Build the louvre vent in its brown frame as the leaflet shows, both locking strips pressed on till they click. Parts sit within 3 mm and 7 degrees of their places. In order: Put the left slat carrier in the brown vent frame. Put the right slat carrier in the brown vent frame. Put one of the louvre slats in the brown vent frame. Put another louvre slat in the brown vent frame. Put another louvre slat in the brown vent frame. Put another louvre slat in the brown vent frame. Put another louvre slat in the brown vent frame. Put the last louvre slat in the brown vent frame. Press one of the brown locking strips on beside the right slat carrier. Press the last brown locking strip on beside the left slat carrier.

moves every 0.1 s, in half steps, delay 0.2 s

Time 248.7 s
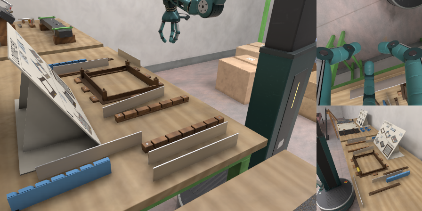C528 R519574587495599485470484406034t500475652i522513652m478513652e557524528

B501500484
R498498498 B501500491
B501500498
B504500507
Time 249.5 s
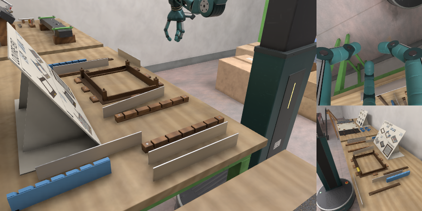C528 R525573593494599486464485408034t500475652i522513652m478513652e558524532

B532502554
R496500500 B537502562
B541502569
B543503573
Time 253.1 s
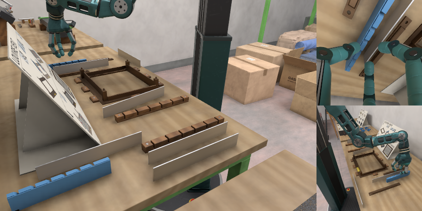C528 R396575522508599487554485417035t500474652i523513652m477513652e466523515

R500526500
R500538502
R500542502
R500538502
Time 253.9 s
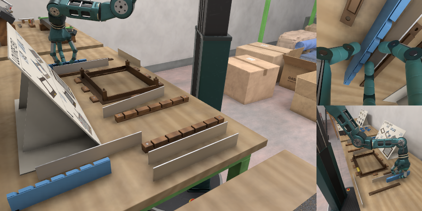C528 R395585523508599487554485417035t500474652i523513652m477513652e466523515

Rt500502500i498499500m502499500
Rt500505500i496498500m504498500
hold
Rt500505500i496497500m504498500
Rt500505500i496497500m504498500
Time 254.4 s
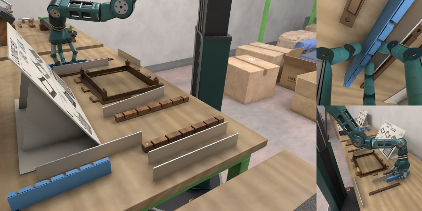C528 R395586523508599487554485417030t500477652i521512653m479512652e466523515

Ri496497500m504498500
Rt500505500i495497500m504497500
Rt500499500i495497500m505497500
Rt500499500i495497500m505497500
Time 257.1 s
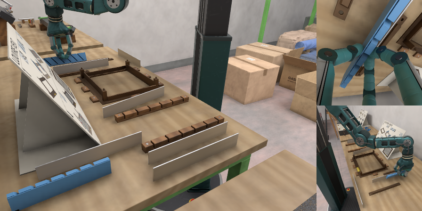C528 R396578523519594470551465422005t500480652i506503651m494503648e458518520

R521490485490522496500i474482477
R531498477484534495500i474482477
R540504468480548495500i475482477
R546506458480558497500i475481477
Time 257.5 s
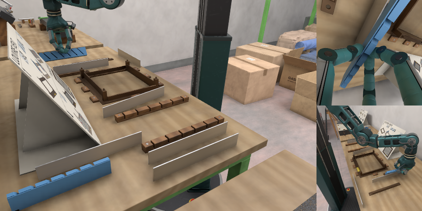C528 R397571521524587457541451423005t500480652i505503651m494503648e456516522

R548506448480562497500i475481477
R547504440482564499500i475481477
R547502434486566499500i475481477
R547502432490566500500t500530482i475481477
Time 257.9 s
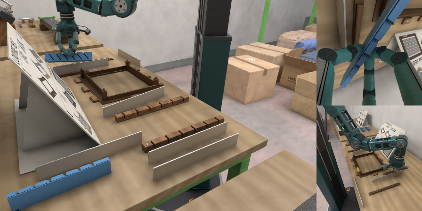C528 R406572512505579439508439421005t500480652i505503651m494503648e469525522

R549502434492566500500i475481477
R553502436494566500500i476481477
R559500441496566500500i476481477
R563498443498568500500i476481478
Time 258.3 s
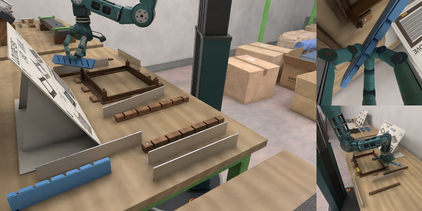C528 R415573498474574438472433431005t500480652i505503651m494503648e490532516

R570498449500568498500i476481478
R578500457500566498500i476481478m523486480
R587500470500566496500i476481478
R597500478500568496500i477481478
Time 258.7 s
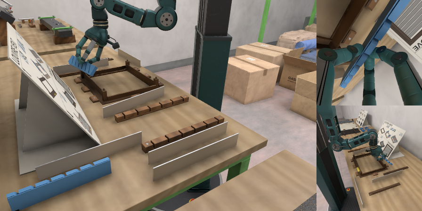C528 R426572488451574454446433450005t500480652i505503651m494503648e511534515

R605500489498566496500i477481478
R608500497498564496500i477480478
R610500501500564496500i477481479
R608500501500562496500i477480479
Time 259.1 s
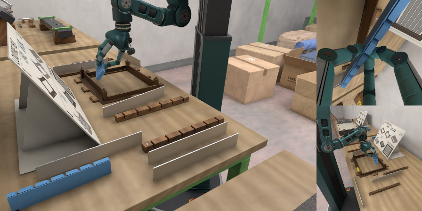C528 R446572483437576484427435480005t500480652i506503651m494503648e523532526

R608500497498564494500i477480479
R606500493496566494500i477480479
R593502486496562494500t499530482i477480479
R573502479496554492500t499530482i478480479
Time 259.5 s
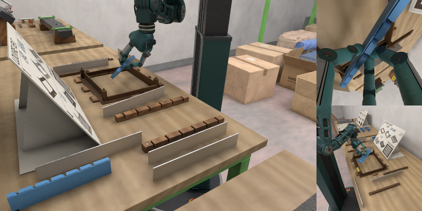C528 R472572484439577517425436519005t500480652i505503651m494503648e517531538

R530502463494546490500t499530482i478480479
R483502443492538490500t499530482i478480479
R451502434487532487500i478480479
R439498433479526483500t499530482i478480480
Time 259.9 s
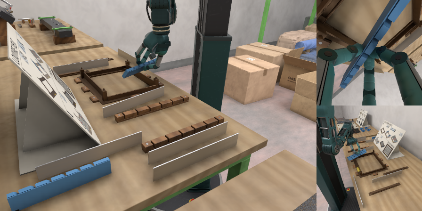C528 R487572481453580537436441549005t500480652i505503651m494503648e510533531

R450492446469522477500t499530482i479480480
R470488461461522472500t499530482i479480480m523486480
R489488473463520474500t499530482i479480480m523486480
R503494482475516479500t499530481i479480480m523486479
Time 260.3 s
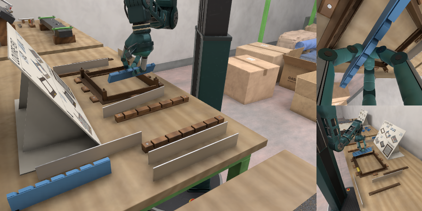C528 R477573467472590533442457569005t500480652i506503651m494503648e510534517

R507500488481510481500t499530481i479480480m523485479
R502504494479506483500t499530481i479480480m523485479
R498510500479502485500t499530482i480480481m523485480
R498514502481500487500t499530482i480480481m523485479
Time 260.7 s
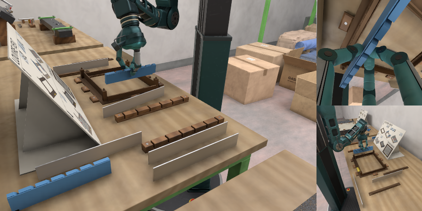C528 R477571462492599515446483582005t500480652i506503651m494503648e510534517

R500512504486500491500t499530482i480480481m523485479
Rt499530482i480480482m523485479
Rt499530482i480480482m523485479
Rt499530482i480480482m523485479
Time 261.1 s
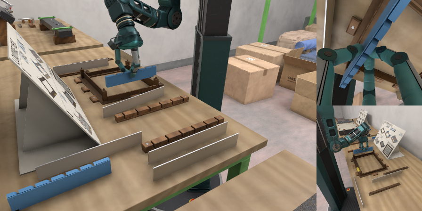C528 R477574462502600501446500584005t500480652i506503651m494503648e513534519

Rt499530482i481480482m523485479
R498502498500498500500t499530481i481480482m523484478
R496508496498496500500t499530481i481480482m523484478
R496512496t499530481i481480482m523484478
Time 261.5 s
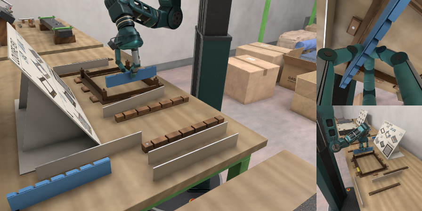C528 R477574462502600501446500584005t500480652i506503652m494503648e513534519

R498514498498498500500t499530482i481480483m523484478
R498512500t499530482i481480483m523484478
R496506500t499530482i482480483m523484478
R496506498t499530482i482480483m524484478
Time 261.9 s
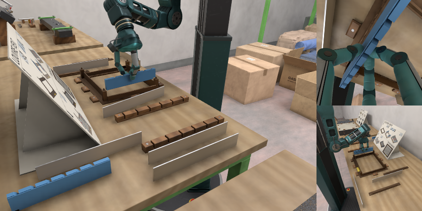C528 R476576461502600500444501583005t500480652i506503652m494503648e513534519

R500510500498500502500t499530481i482480483m524484477
R502512500498500504500t499530481i482480483m524483477
R502512500t499530481i482480483m524483477
R502508500t499530482i483480484m524483477
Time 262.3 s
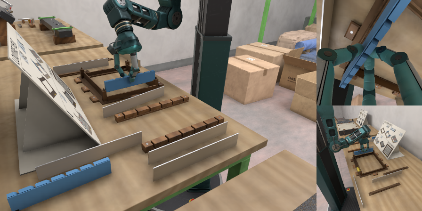C528 R476578461502600500444501583005t500480652i506503652m494503648e513534519

Rt499530482i483480484m524483477
R500500502t499530482i483480484m524483477
Rt499530482i483480485m524483477
Rt499530482i483480485m524483477
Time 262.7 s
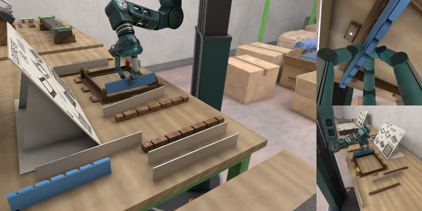C528 R476580461500600499444501583005t500480652i506503652m494503648e514534520

R500508500t499530482i484481485m524483477
R500520500t499530481i484480484m524483476
R500528500t499530481i484481484m524483476
R500528502500500502500t499530482i484481485m524482476
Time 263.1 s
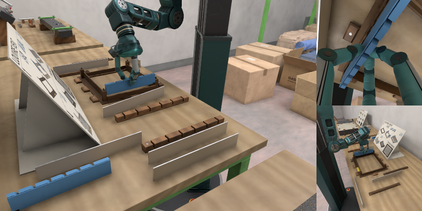C528 R476581461500600499444501583005t500480652i506503652m494503648e514534520

R500520502t499530482i484481485m524482476
Rt499530482i485481486m524482476
Rt499530482i485481486m524482476
Rt499530482i485481486m524482476
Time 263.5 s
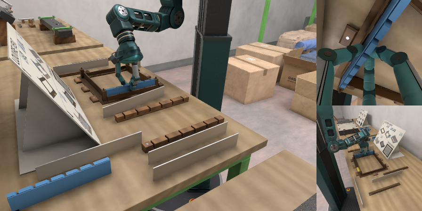C528 R476586461499600499444501583005t500480652i506503652m494503648e515534521

Rt499528484i484485488m522484479
Rt500513494i493492495m511492492
Rt500499500i500500499m500500501
Rt500499500i501500500m499501500
R500502500t500499500i501501500m498501500
Rt500499500i501501500m498501500
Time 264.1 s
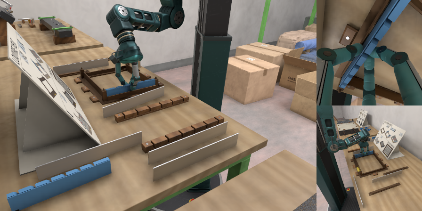C528 R476586462499600499444501583008t500478653i507504652m494504649e515534521

Rt500497500i503502500m497502500
Rt500494499i511506499m490506502
Ri515509500m489506503
Rt500498500i511506500
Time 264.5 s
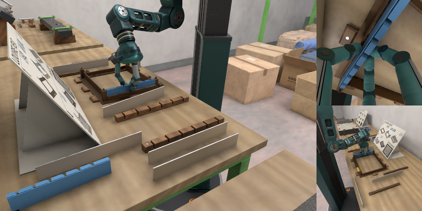C528 R476586462500600499444501583012t500476653i508505652m492505649e515534521

Rt500502501i505503501m495503502
R500486500t500504500
R498470500t500502500i501501500m497502501
R492454500498502500500
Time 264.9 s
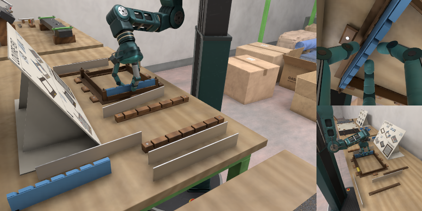C528 R476586462500600499444501583031t500473653i521512652m481511652e515534521

R482444499494506498500
R452454500486514495500
R418474498476524491500
R392490499468532489500
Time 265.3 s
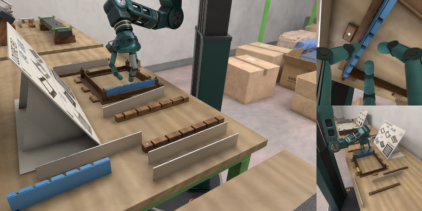C528 R473576461500600495446504584033t500475652i522512652m479512652e514534520

R380496499464534490500
R382496499464534490500
R390496499464534490500
R412496500472528493500
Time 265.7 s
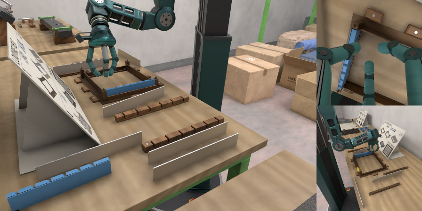C528 R451574460505596472468528590033t500475652i522513652m479512653e506534514

R438498499482520497500
R468498499490510500500
R488500499
hold
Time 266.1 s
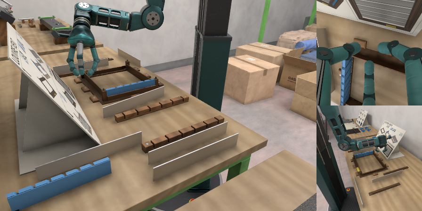C528 R435573459504589455485545588033t500475652i522513652m479512653e495533512

hold
hold
B496500505
B488500516
B477499532
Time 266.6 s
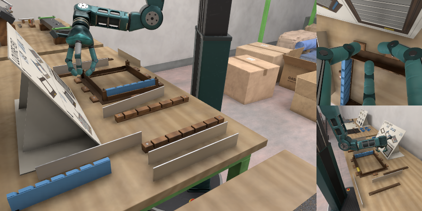C528 R433573459503588453486547587033t500475652i522513652m479512653e494533512

R508496496 B466499548
R510496496 B458498559
B451497568
R504498500 B447496573
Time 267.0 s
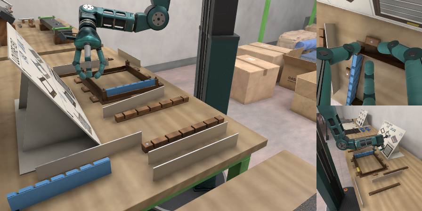C528 R446573452507588454479547586033t500475652i522513652m479512653e503533510

B446496574
B448496571
B451497566
B457498557
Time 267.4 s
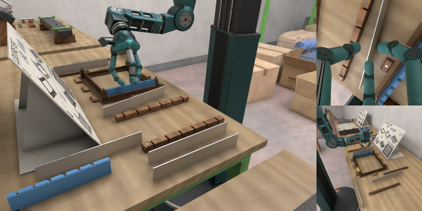C528 R484573438516589456461546580033t500475652i522513652m479512653e526533507

B466498546
R496502502 B476499534
B487499518
R492502500 B499500507
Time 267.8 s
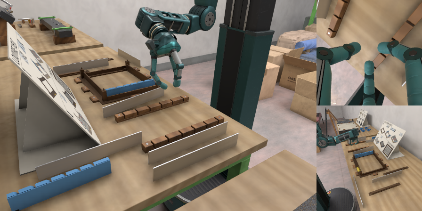C528 R517572433523589460448546572033t500475652i522513652m479512653e546533508

R492502498 B512500510
R492502498 B526500521
B539501533
R496504496 B551502542
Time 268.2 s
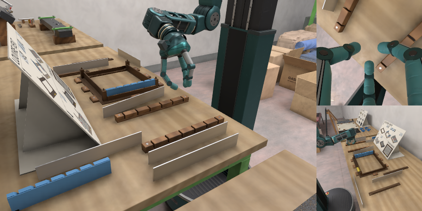C528 R521572432525588461445546570033t500475652i522513652m479512653e548533508

R496504494 B558502548
B563503551
B564503553
B562503550
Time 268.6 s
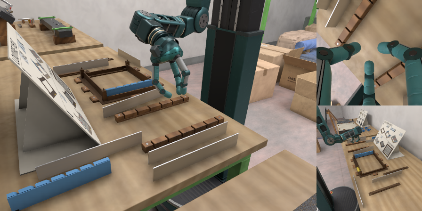C528 R516573419528588463439547564033t500475652i522513652m479512653e534533494

B556502545
B549502539
B538501531
B525501520
